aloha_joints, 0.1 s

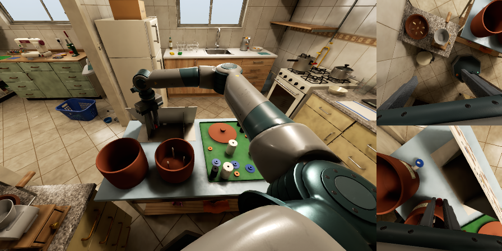R joints 92 29 -94 90 -88 88 40, 657 -144 213, -1 0 -100, 34 -94 0, 21. L joints 13 122 8 115 128 -96 25, 366 483 501, 0 0 -100, 0 -100 0, 128. Torso joints 821. Base. Head -31 43. Camera 126 -41 692, 63 -37 -68, -51 -86 0
[0.228, 2.124, 0.148, 2.003, 2.229, -1.670, 0.444, 1.00, 1.608, 0.509, -1.635, 1.562, -1.534, 1.530, 0.702, 0.16, 0.821, 0.000, 0.000, 0.000, -0.538, 0.752]

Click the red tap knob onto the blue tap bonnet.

[0.230, 2.123, 0.148, 2.003, 2.230, -1.670, 0.444, 1.00, 1.612, 0.312, -1.619, 1.336, -1.523, 1.543, 0.712, 0.00, 0.821, 0.000, 0.000, 0.000, -0.537, 0.752]
